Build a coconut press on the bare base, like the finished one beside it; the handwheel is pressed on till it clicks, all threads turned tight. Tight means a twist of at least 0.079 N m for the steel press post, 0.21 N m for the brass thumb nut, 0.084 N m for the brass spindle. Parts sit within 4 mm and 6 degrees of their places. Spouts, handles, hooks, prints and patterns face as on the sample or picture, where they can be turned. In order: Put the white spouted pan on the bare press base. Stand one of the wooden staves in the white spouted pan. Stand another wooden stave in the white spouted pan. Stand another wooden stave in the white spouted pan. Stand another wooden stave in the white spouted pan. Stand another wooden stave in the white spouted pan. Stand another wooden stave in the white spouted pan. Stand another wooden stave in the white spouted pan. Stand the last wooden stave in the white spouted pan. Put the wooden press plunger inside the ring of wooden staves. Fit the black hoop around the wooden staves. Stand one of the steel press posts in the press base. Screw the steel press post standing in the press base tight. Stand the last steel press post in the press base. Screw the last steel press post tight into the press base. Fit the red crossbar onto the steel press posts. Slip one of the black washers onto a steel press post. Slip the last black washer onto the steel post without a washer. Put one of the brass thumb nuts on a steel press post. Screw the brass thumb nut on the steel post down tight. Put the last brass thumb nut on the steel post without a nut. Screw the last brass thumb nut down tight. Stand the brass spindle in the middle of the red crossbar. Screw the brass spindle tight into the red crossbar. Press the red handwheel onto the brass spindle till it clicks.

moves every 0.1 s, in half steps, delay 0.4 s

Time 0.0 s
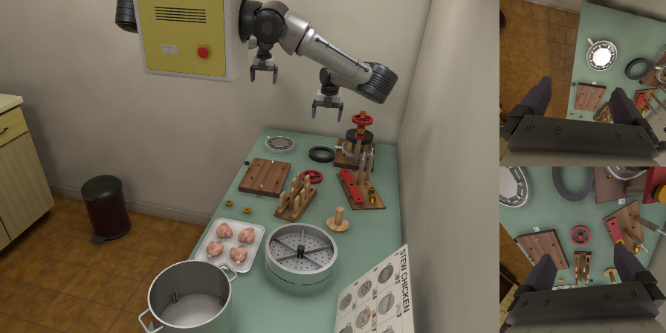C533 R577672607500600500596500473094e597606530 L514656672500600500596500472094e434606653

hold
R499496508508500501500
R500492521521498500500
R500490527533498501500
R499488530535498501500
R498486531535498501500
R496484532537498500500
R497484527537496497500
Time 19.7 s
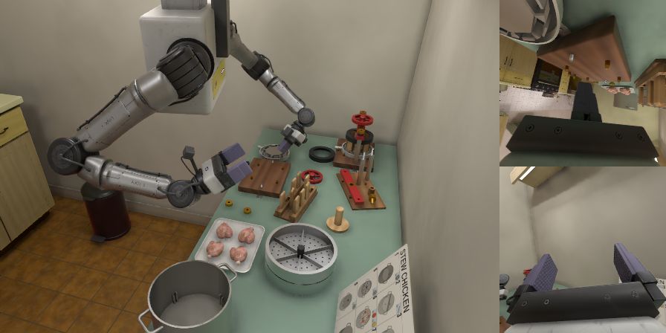C533 R495624453585450520518491402094e379633467 L531714610438571466550502413000e504634662

L500512503
hold
hold
hold
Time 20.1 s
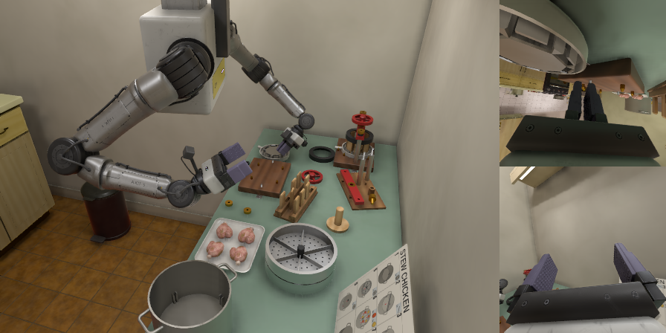C533 R495624453585451520518491402094e379633467 L532722619436570469544500410012e504637659

hold
hold
L500504500500502500500
L502508499
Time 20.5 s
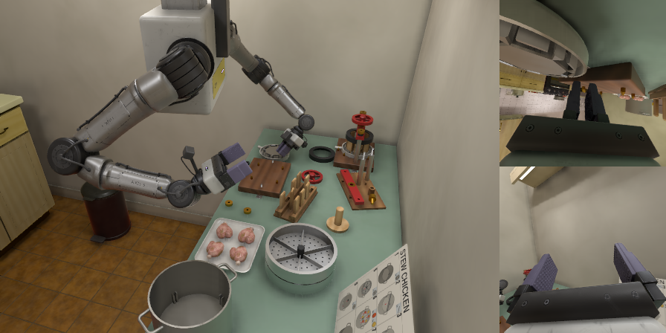C533 R495624453585450520518491402094e379633467 L532723619436571469544500410012e504637659

L502512499
L500512500
L500512500
L500510500
L500510500
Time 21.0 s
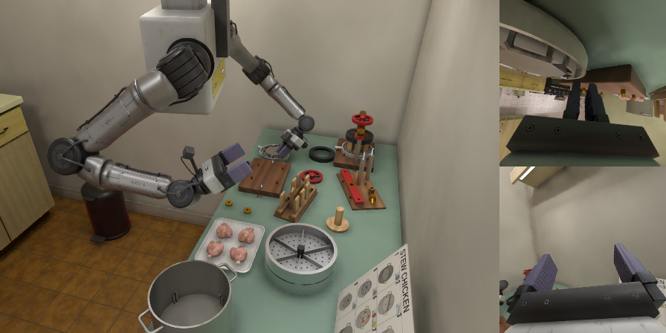C533 R495624453585450520518491402094e379633467 L532724619436571470543500410012e505638658

L500512500
L500512500
L500512500
L500510500
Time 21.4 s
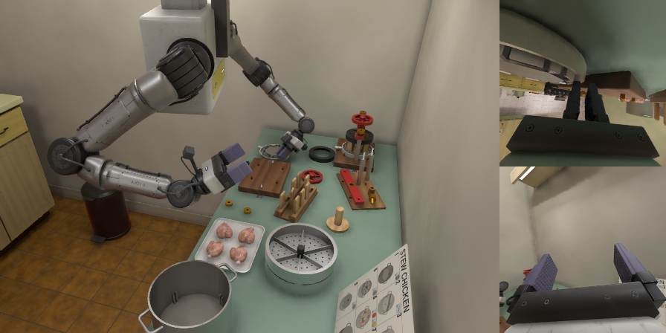C533 R495624453585450520518491402094e379633467 L532727619436571470543500410012e505639657

hold
hold
L500502500499502498488
hold
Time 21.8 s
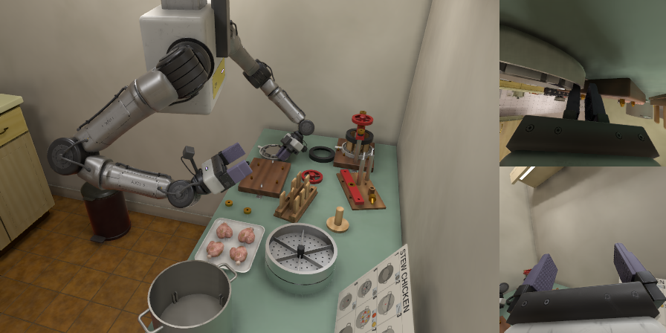C533 R495624453585450520518491402094e379633467 L532729619436571470543500410012e506641655

L500502500500500500500
hold
hold
hold
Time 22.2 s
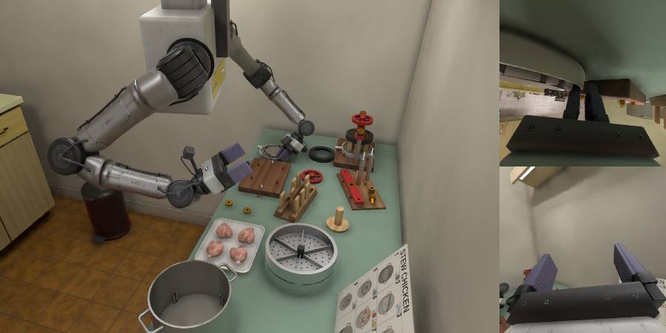C533 R495625453585450520518491402094e379633467 L532729619436571470542500409007e506641655

L497486497
L499466496
L500446494501498502500
L502432487504494502500
L500434466504490502500
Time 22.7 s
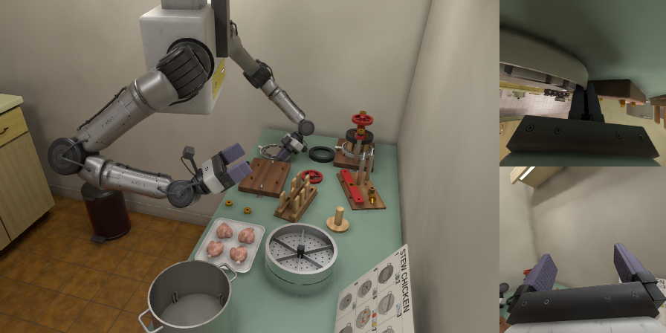C533 R495625453585450520518491402094e379633467 L532729619436571470542500409003e505640656

L497448444503484503500
L495462430503480503500e501494504
L492470424503480503500e503500497
L494478423503480503500e503508492
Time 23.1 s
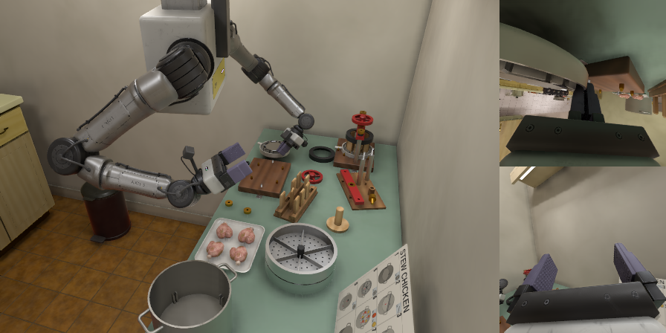C533 R495624453585450520518491402094e379633467 L532717616437571468545500411003e503634663

L496484419503478503500
L496490419503478503500
L495496422503478503500
L494504423503478503500
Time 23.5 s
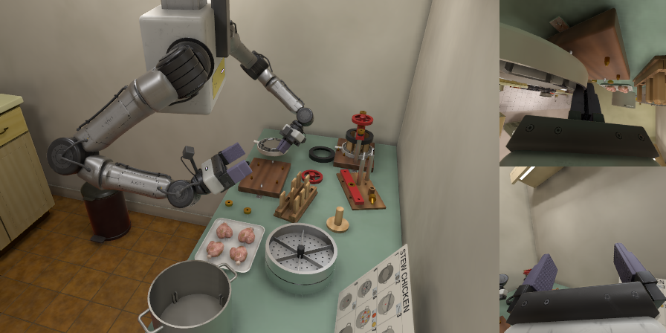C533 R495624453585450520518491402094e379633467 L530709601442571460558501418003e503634663

L495512430504480502500
L498520449503486503500
L499524469503492503500
L499514487503496503500
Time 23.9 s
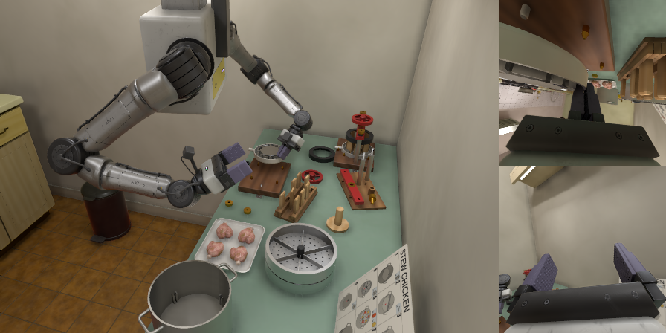C533 R495624453585450520518491402094e379633467 L529708583449570451571502429003e503640658

hold
hold
hold
L501498502503500503500
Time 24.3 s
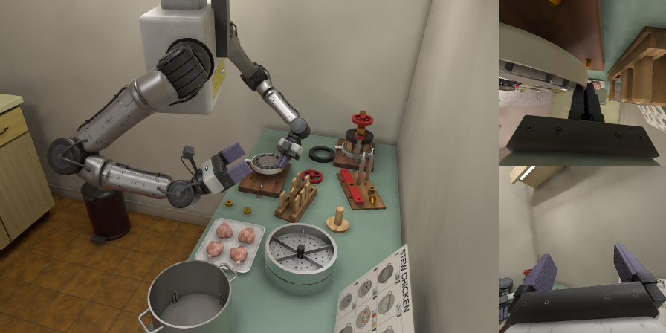C533 R495624453585450520518491402094e379633467 L528713573453571447577503436003e502644653

L501500502
L500504500504500502500
L500508500
L500510500
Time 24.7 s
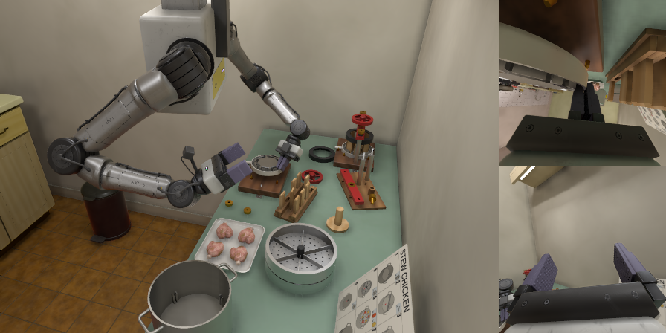C533 R495624453585450520518491402094e379633467 L528713573453571447577504437003e502644653

L500508500503500500500
L500508500
L501508502504500502500
L501510502
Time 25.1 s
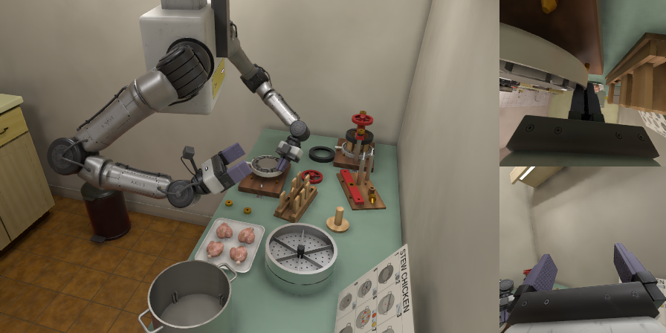C533 R495624453585450520518491402094e379633467 L528715572453571448577504437003e503645652

L501508502
L500508500
L500508500
L500510500
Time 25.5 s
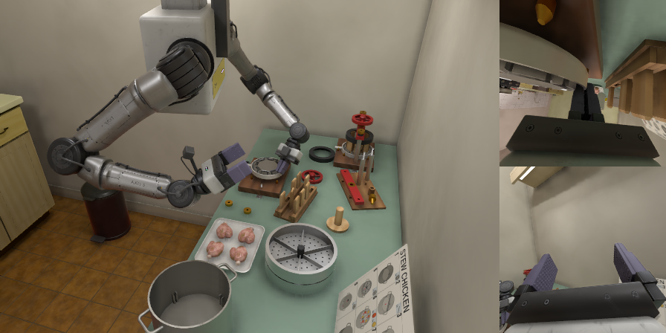C533 R495624453585450520518491402094e379633467 L528718572454572449577504437003e503646651

L501510502
L500508503
L500508503
hold
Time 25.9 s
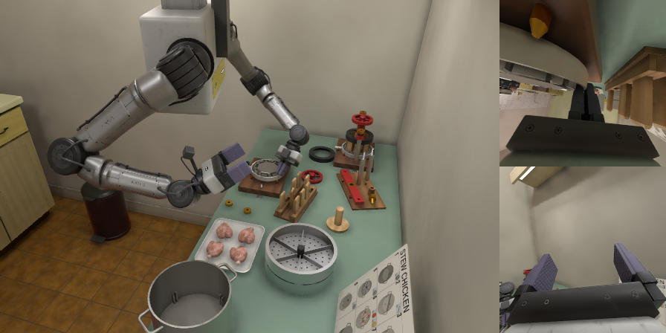C533 R495624453585450520518491402094e379633467 L528720572454572449577504437003e502647650

L500500500
L501498502
hold
hold
